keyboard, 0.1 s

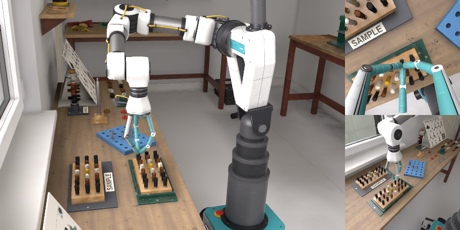R -102 619 1224, 0 100 0, 70 0 71, 1, tips 0 -7 200, 6 4 198, -6 4 199. Base. Camera 700, 1 37 93, 100 -2 0

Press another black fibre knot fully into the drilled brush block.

> f5 x1
